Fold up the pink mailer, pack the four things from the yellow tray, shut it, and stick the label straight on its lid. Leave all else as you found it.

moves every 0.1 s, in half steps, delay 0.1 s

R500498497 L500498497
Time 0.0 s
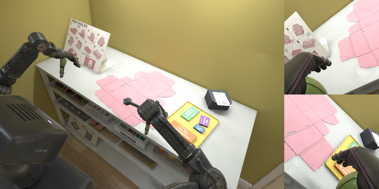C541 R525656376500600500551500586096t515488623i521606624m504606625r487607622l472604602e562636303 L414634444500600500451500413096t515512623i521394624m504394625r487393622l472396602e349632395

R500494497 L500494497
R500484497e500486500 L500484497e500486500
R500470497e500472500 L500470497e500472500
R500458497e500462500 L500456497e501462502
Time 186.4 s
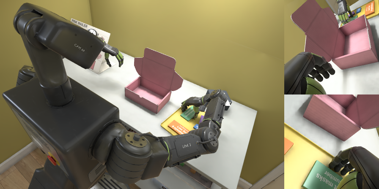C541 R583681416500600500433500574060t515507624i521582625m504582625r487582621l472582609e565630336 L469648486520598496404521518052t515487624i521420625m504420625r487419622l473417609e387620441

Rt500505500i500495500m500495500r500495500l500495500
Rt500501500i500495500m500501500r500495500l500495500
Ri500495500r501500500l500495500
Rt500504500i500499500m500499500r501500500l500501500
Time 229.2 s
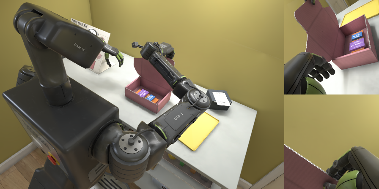C541 R541615458530587540551450570000t515536624i524549625m504551623r488551622l472555610e556605359 L469648486520598496404521518052t515487624i521420625m504420625r487419622l473417609e387620441

hold
Rt502526489i493487494m501498498
hold
R495500488512500492500 L503496497497496497500
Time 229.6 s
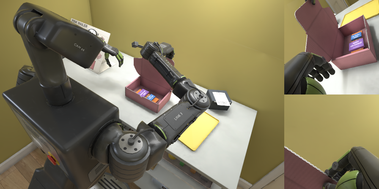C541 R541615458529587540552451570000t516535624i527548625m504549623r487550621l473553609e556605359 L469648486520598496404521518052t515487624i521420625m504420625r487419622l473417609e387620441

R487504477523500484500 L507492499492488494500
R483508470531500477500 L509490498489484494500
R480510469532500476500i493486493 L509490498486482494500
R483514472533500477500 L508490500486482494500
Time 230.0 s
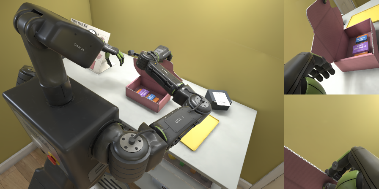C541 R539616454539575553544434561000t516535624i526548625m505550623r487550621l473553609e558610356 L470647486524597492404525508052t515487624i521420625m504420625r487419622l473417609e387621441

R484520477533500477500e503536486 L508490500486482494500
R488526478533500477500i498486494m500498499r501497499l502497499e500534489 L510492499488482492500
R491534481533502477500 L510492499488484492500
R493544487532502476500 L510492499488484492500
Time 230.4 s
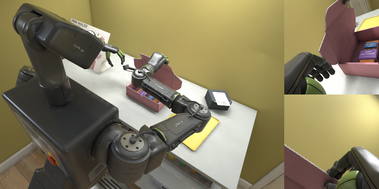C541 R536619450550553569531415542000t515536624i525549625m505550623r487550621l472553610e559617353 L472646486531594486405530493052t515487624i521420625m504420625r487419622l473417609e385622440

R496550493532500476500t503524490i493483492m500497499r501496498 L508492500486482494500
R499560499531500477500i492482491e482544498 L508492500486482494500
R503566503529500479500e474542505 L508490500488482492500
R511566509528500480500t504522491i497483492m500496498l499500500e470540509 L510490499488482492500
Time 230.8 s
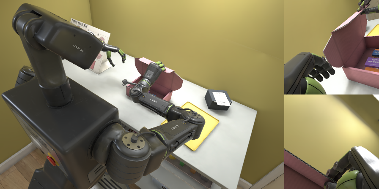C541 R535627449557526578515403520000t514538624i521550626m504551624r488550621l474551609e557626351 L474644487538590481409534477052t515487624i521420625m504420625r487419622l473417609e384623439

R516564515523500481500 L510492499486482494500
R508536506509502492500t505524490i498484492r500497499 L510492499486484494500
R498498491488502508500 L510492499489484494500
R494470484475500517500t504522491m500491496 L510492499489484494500
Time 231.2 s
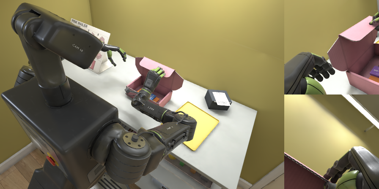C541 R536633450559508580505400506000t515538624i522553626m504554625r487552622l473551609e552632353 L476642487545586477414535463052t515487624i521420625m504420625r487419622l473417609e382623438

R495458486472500520500t504519492i498482492m500492496 L507492499489486494500
R496464490480500516500t501508497i499493497m500498499r501498499 L506492497489486494500
R499478493488500508500t499500500i500502501m500502501r500501500e507484502 L507492496489486494500
R502492496494502503500t500498500i500504501m500504501r500503500l500502500e503486506 L507492496489486494500
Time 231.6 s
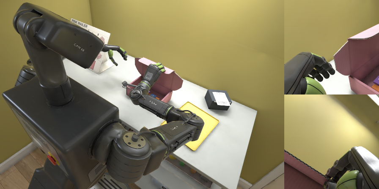C541 R534627448557527578516404522000t515538623i521552626m504552624r487551622l473551609e556628351 L478641487552582475421535450052t515487624i521420625m504420625r487419622l473417609e380623437

R500494497497502503500t499500500m500501500r500501500e498496504 L506492497490486495500
R488486481496500504500t500498500i500504501m501502500r500502500l500502500e501498499 L506492497490486495500
R471476456494500505500t500499500i500502500r500501500e506496495 L509492498489484494500
R473474444495498510500t500486500i500517498m500514500r500513500l499517500e510496491 L509492498488484492500
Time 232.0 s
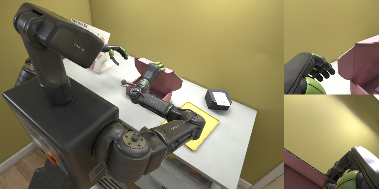C541 R532625446556531576518405525005t515536624i521556627m504555625r487554622l473553609e557626351 L480640487558578475428534440052t515487624i521420625m504420625r487419622l473417609e378623437

R488480446498498515500t500493501i500510499m500509500r500510500l499511501e515502481 L507492496488484492500
R513490455498498524500t500491500i500513499m500511500r500511500l500513500e521504470 L509492498489484494500
R533498462500496533500t500499500i500502500m500502500r500504500l501504500e527502459 L509490498489484494500
R544504462503496535500t500494500i500505499m500506500r500508500l500509500 L509492498487484495500
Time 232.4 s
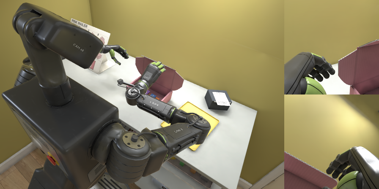C541 R531622436550540577531409528027t515526624i521569626m504568625r487567622l472568609e560626347 L482639487565572475437531429052t515487624i521420625m504420625r487419622l473417609e377622436

R547504462503496535500t500498500i500501500m500501500r500503500l500503500 L509492498487484495500
R544504462501494537500t500495500i500504500m500505500r500505500l500505500 L510492496489484494500
R544504462501494537500t500497500i500502500m500502500r500502500l500502500 L507492496488484492500
R544504462503496535500t500496500i500503500m500504500r500503500l500504500e528494436 L507492496488484492500
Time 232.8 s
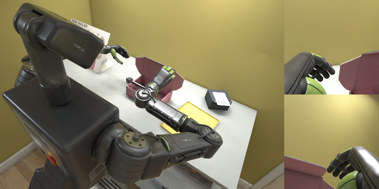C541 R540624428534551579553420528035t515522624i521572625m504572625r487572622l473574610e567628334 L484637487570567477448527419052t515487624i521420625m504420625r487419622l473417609e375621436

R545504464503496535500 L509490498489484494500
R545504469501496537500t500497500i500502500m500502500r500502499l500502500 L509492498487484495500
R544506473501494537500i500502500m500502500r500502499l500502500 L509492498486484494500
R539506489503494535500i500502500r500502500 L509492498488484492500
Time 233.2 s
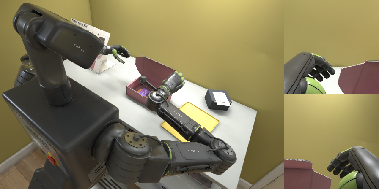C541 R549626422517557581572437529041t515519624i521574625m504575625r487575621l473577610e572626320 L486636487576562480459521411052t515487624i521420625m504420625r487419622l473417609e374620436

R537506504503496535500t500498500i500502500m500502500r500502500l500502500 L507492496489484494500
R535508514500496535500i500502500 L509492498489484494500e503498503
R535510517500496535500t501498500i500502500m500502500r501502500l500502500e508486482 L509492498488484492500
R536508516503496535500 L509492498488484492500
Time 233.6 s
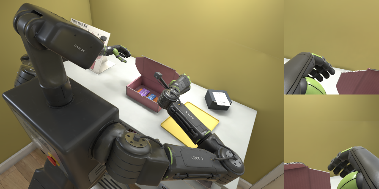C541 R556628423499558582585457532046t514517624i521577625m504577625r487577621l473579610e574625312 L488634488581556484471515406052t515487624i521420625m504420625r487419622l473417609e375620436

R536508516503496535500t500498500i500502500m500502500r500502500l500502500 L509492495487484495500
R533510515501494537500r500502500 L507492496487484495500
R535508517501494537500t500498500i500502500m500502500r500502500l500502500 L507492496488484492500
R535508517503496535500t500498500 L509492498488484492500
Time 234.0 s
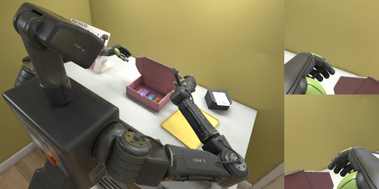C541 R563630427480554582592481535049t515515624i521579625m504579625r488580621l473582610e575623309 L490633487585551489483507402052t515487624i521420625m504420625r487419622l473417609e376622436

R533510515501496534500 L509492498487484495500
R524506511502496526500 L506494497492488497500
hold
R500498497
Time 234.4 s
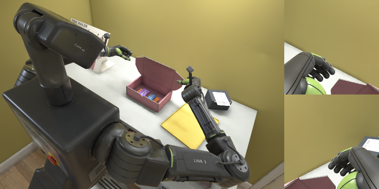C541 R568632431467547582593500537052t515513624i521580625m504580625r488580621l473583610e575622308 L491632488588547494493500400052t515487624i521420625m504420625r487419622l473417609e378625436

hold
hold
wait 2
R499500499
hold
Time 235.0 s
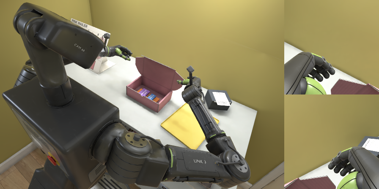C541 R568632431467547582593500537052t515513624i521580625m504580625r488580621l473583610e575622308 L491632488588547494493500400052t515487624i521420625m504420625r487419622l473417609e378625436

hold
R509504527500502500500t500498500i500502500m500502500r500502500l500502500e497500530 L531504515500502500500t500502500i500498500m500498500r500498500l500499500
R515512554t500501500i500499500m500499500r500498500l500497500e494504555 L558512531t500498500i499500500m499500500r500503500l500503500
R506518554500502500500t500507500i500497500m500498500r500497500 L560518524500502500500t501493500i500503500m500502500
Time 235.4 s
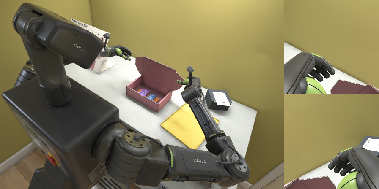C541 R569632433468547582593500537053t515513624i521580625m504581625r488581621l473584610e575623310 L493632489588547493492500400053t515487624i521419625m504419625r487419622l473417609e381626437

R492518535t500505500i500495500m500495500r500496500l500498500 L541518503t500495500i500505500m500505500r500504500l500503500
R481512520t500505500i500495500m500495500r500495500l500497500 L526514484t500496500i500505500m500505500r500506500l500504500
R477510513t500504500i500495500m500495500r500495500 L519512480t500497500i500505500m500505500l500504500
R486508508i500498500m500499500l500495500 L512506486t500496500i500502500m500501500l500504500
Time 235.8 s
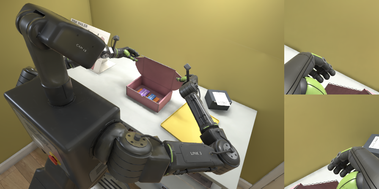C541 R568636442468547582593500536044t515518624i521576625m504576625r488577621l473580610e573625319 L504637491588547492491500400044t515482624i521424625m504423625r488424622l473421609e391631439

Rt501512498i500494499m500497499 Lt501486498i500507499m500503499
Rt500502500i500497500m500499500 Lt500497500i500503500m500502500
Rt501508498i500494499m500496499 Lt500491498i500507499m500505499
Rt499495501i500502500m500499500 Lt499507501i500498500m500501500
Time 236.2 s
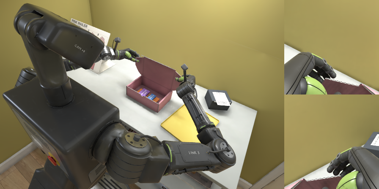C541 R567638443468547582593500536031t516527623i521570625m504573625r488573621l473575610e572627321 L505638490588547492491500400029t516472623i521430625m504427625r488427622l473425609e392632438

hold
R499496496m500501501
hold
Rt500499500
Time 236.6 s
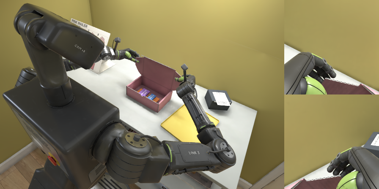C541 R567638443468547582593500536035t515522624i521572625m504572625r488573621l473575610e572627321 L505638490588547492491500400035t515478624i521428625m504428625r488427622l473425609e392632438

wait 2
R497496494t500505500i500496500m500495500r500495500l500497500 L497498494t500494500i500503500m500504500r500506500l500504500
R495496491 L495498491
Ri500496500m500494499r500495500l500497500 Lt500495500i500504500m500504500r500506500l500505500
Rt500504500i500496500m500494500r500495500l500496500 L499496496t500495500i500503501m500504501r500501499l500505500
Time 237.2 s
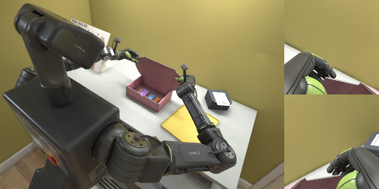C541 R566637443468547582593500536029t515525624i521569625m504569626r488569622l473573610e572627320 L505638489588547492491500400030t515475624i521430625m504431625r488431622l472428609e391632438

Rm500495500r500495500 Lt500496500i500504500m500504500l500505500
Rt500504500i500496500m500495500r500495500l500496500 Lt500496500i500505500m500505500l500505500
Rt500504500i500496500m500495500r500495500l500495500 Lt500496500i500506500m500505500l500505500
Rt500504500i500496500m500495500r500495500l500494500 Lt500496500m500505500l500506500
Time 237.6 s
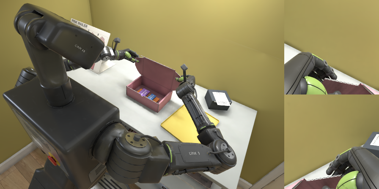C541 R566637442468547582593500536020t515529624i521565625m504562625r488563622l473569610e572627320 L505638489588547492491500400020t515470624i521435625m504436625r487432621l472434609e391632438

Rt500504500i500496500m500495500r500495500l500494499 Lt500496500i500505500m500505500l500506500
Rt500504500i500496500m500495500r500501500l500494499 Lt500495500i500506500m500505500l500506500
Rt500504500i500496500m500495500l500495500 Lt500495500i500506500m500505500l500506500
Rt500499500i500496500m500495500l500496500 Lt500495500i500506500m500500499l500506500
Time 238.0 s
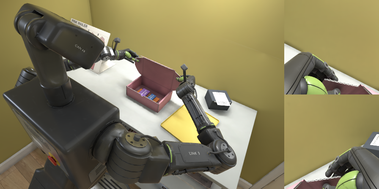C541 R566637442468547582593500536010t515533624i521559625m504556625r488560622l473561609e572627320 L505638489588547492491500400008t515465625i521442626m504441626r487432621l472442610e391632438

Ri500496501m500499500l500496500 Lt500500499i500506500m500499499
Ri500496500m500500499l500495500 Lt501491497i500504498m500505498
Ri500494500 Lt502481492i499509495m500509497r500502500
Rt501510497i499495498m500496498r500498499l500495500 Lt504472487i499513493m500510496r500503499
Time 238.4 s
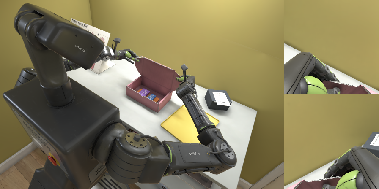C541 R566637442468547582593500536007t515533624i521555626m504554626r488562622l473555609e572627320 L505638489588547492491500400003t515463624i521447626m504442625r487432621l472447610e391632438

Ri499497498m500495499l500499500 L499498499t504474488i499512494m501509496
Rt501509498i500499498r500499500l500499500 Lm501510496r500502500
Rt501509498i500498499m500495498
R496500496500502500500t501509497m501494497 L497498497t504477489
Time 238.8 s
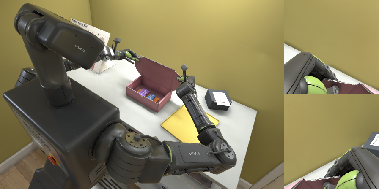C541 R566637442468547582593500536002t515536624i521551624m504554626r488560621l473552609e572627320 L505638489588547492491500400000t515459623i521448625m504443626r487435621l472447610e391632438

R483506488500512500500t501511497i500496499m501493497r500499500 L494504481500488500500m501510495r500502500
R467510479500526500500t501512496i500495498l500499500 L489510461500474500500
R456510478500534500500m500492496r500498499e478534526 L492510450497466500500
R452510487499534501500t501512496i499494498m500491496 L501510450497464500500t503478490m500511495r500503499
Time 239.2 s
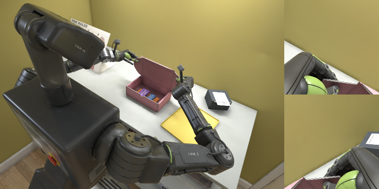C541 R564638440476547585596499527000t516538624i521551625m504554626r488560622l473552609e571630321 L503638486588547501500501400000t515458623i521447625m504443626r487435621l472447610e391636436

R450508499500534503500t501513495i499493497m500490495l500499500 L513508452499466499500
R447506508500534503500t501513495i499491496m501489494 L522506450499466499500e562542484
R443506518500532500500i499489495m501488494 L535506449497468500500t503481491i499516493m501512494l501500500
R444504525500530500500 L540504452499470499500m501510495
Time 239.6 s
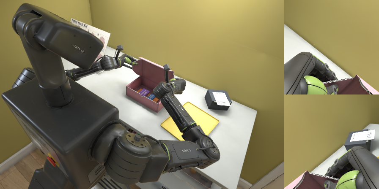C541 R556639438499547588600500501000t516540623i521553625m503553626r488559621l472549609e564636331 L503639478585547524527501404000t515457622i521445625m503444625r487438620l472449609e399645432

R458504517499518501500t499516494i499486494m501493497l501499500 L533504465500482500500i498515494m501507497
R473504512500504503500t500520492i499487495 Lt500477489m501506498
hold
R481504509t499521491i498484494m501490496r500499500
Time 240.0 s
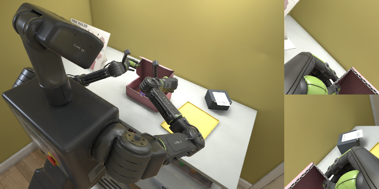C541 R551639440516547587599499483001t519539623i522557626m503553626r488559621l473549609e556639342 L506639474579547539543501410000t519458623i523442626m504445625r487438620l473448609e410650430

Ri499483493m501489495l500499500 L516502485m500509496r500501500
Rt499522490i499482493r500499500
hold
hold
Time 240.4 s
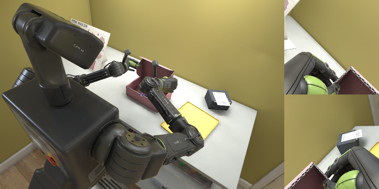C541 R551639440516547587598499482000t519540623i522557626m503554626r488558621l473548609e556639342 L507639474579547539544501410000t519457623i522441626m504444626r487439620l473448609e411650430

R475514493511490500500t499520491i498482493r500499500e505512482 L503514470503502489500t499481491i498518493
R466526477521486499500t498517493i498484494m502490496e506528459 L491524454508496479500t499484493i498516494m501508496
R463534469527478500500t499516493i498486494m502491496e501546436 L484534450508494476500t498486494i498515494m501507496
R467538470527474500500t499514494i499487495e496554422 L483536455508492476500t499488495i499514495
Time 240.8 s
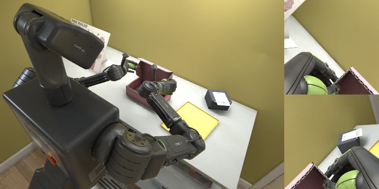C541 R549641437515540590599499484001t518540623i522557626m503554627r488557621l473548609e557641338 L505641471581540544547502412000t518457623i522441626m504443626r487439620l473448609e408654426

R473540473525472501500t500514495i499488496m501491496e493552416 L483540461509488478500t499489495r500499501
R477542475522470504500t501513495i499489497e491544416 L484544465511484479500t500489496i499512496
R478546476521472505500t502513495i499490496e488540419 L484548468511478482500m500506497
R482544478518476502500t503514495i499491497e485534427 L487544471509476486500t500489496r500501500
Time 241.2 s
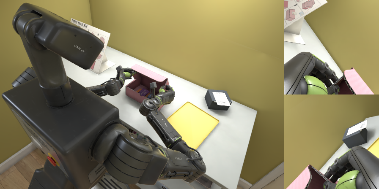C541 R545648431501523597600499500005t516537624i521556626m503557628r488557621l473548609e556652321 L500648464580522555557501418000t517459623i522442626m504444625r487438621l473448609e404662416

R488530487510482502500i499493498m501489495e491520454 L494528481506484492500i499510497m500505498
R492512494504490502500i499494498e498506480 Lt501490496
Lr500501500
Rt503517494 Lm501504498
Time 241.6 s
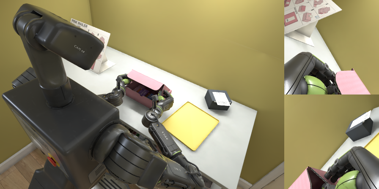C541 R543653428491514599600499509008t517533625i521555626m504557628r488556621l473548609e553657312 L497653461574513566566501425000t517458623i521443626m503445625r487439621l473448609e406667410

R499498499500500500500i500495498 Li500508497
hold
Rt503517494
hold
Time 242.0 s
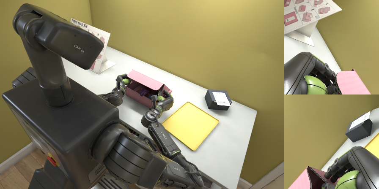C541 R543653428492513599600499508008t517534625i522555626m504557628r488556621l473548609e553657312 L497653461574513566566500425000t517458623i522444626m504445625r487440621l473448609e406667410

Rt503515496m500491496
Rt501506498i500498499m500496498
Rt500499500i500501500m500501500r500501500l500501500
Rt500497500i500503500m501503500r500503500l500503500
Rt500497500i500503500m501504500r500502500l500504500 Lt502490496r500501500
hold
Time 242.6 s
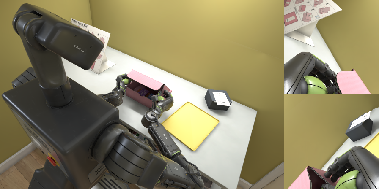C541 R543653428491513599600499509012t517531625i522558626m504559628r488558621l473550609e553657312 L497653461574514566566500425000t517458623i522443626m504445625r487440621l473448609e406667410

Rt500498500i500503500m500503500r500501500l500503500
Rt499498500i499508500m500507499r500505501l499514500
Rt498499500m500505499r500506501
Ri499503500m500502499l500509500
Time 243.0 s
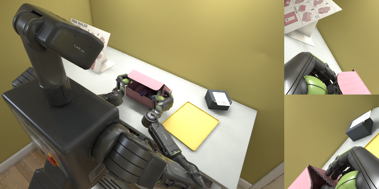C541 R543653428491514599600499509021t517529625i521564626m504565627r488562621l472560609e553657312 L497653461574514566566500425000t518458623i522444626m504445625r487441621l473448609e406667410

Rm500499499l500505500
hold
R499498496t499498499i500501499m500501499r500503500l500504500
R491496478499496501500t500497500i500503500m500503500r500504500l500504500e494508476
R481496453t500497500r500503500e479522451
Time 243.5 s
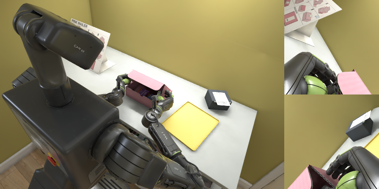C541 R543653428491514599600499509022t515528625i521565625m504565625r488566622l472568609e553657311 L497653461574514566566500425000t518458623i522444626m504445625r487441621l473448609e406667410

R490488433t500494500i500506500m500506500r500506500l500506500e477522431
R509478424t500497500i500502500m500502500r500502500l500502500e486510420
R519470439496496498500t500494500i500506500m500506500r500506500l500506500e511486435
R516468461487490495500t500497500i500503500m500503500r500503500l500503500e536464462
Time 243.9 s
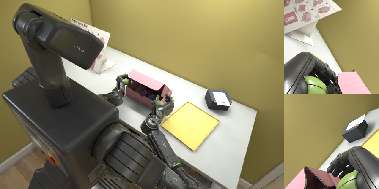C541 R542651415489515598599500511033t515523624i521571625m504571626r488571622l472573609e550660298 L497653461574514566566500425000t518458623i522444626m504445625r487441621l473448609e406666410

R506466486481484491500t500495500i500505500m500505500r500505500l501505500 Lt503490496r500501500
R496468504475480488500t500497500i500502500m500502500r500502500l501502500
R492470512472478488500t500496500i500503500m500503500r500503500l500503500
R492470512472478488500
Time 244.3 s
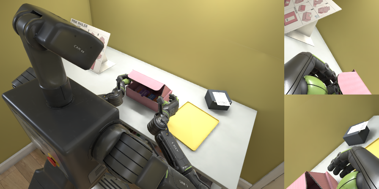C541 R543645411480528594598496522043t515518624i521575626m504576626r488576622l473578609e559651295 L498653461574514566566500425000t518458623i522444626m504445625r487442621l473448609e406667410

R491470511472478488500t500497500i500503500m500503500r500503500l500503500
R491470511472478488500t500497500i500503500m500503500r500503500
R490470512472478488500t500497500i500503500m500503500r500503500l500503500
R490470512472478488500t500497500i500503500r500503500
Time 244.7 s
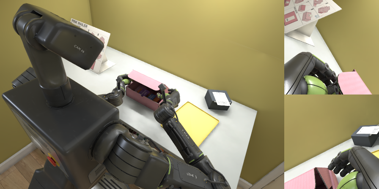C541 R541640413470549582592494538049t515515624i521579625m504579626r487579622l472581609e568640301 L498654461574514565566500425000t519458623i522444626m504445625r487442621l473448609e406667410

R490470512472478488500m500502500l500502500
R490472512472478488500t500497500i500503500m500503500r500503500l500503500e522444542
R490472512472478488500e518446543
R488470514474478489500t500497500i500503500m500503500r500503500l500503500e512452546
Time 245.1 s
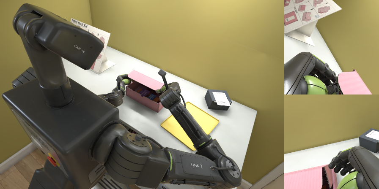C541 R539635416463567564585495553055t515512624i521582625m504582626r487582622l472585609e573628309 L498654461574514565566500425000t519458623i522444626m504445625r487442621l473448609e406667410

R484478521474478489500e505458555 Li499507498r500501500
R481484526474478486500t500497500i500502500m500503500r500502500l500502500 L499500499
R477490532474478486500
R475494534472480488500t500497500i500503500m500502500r500503500l500502500
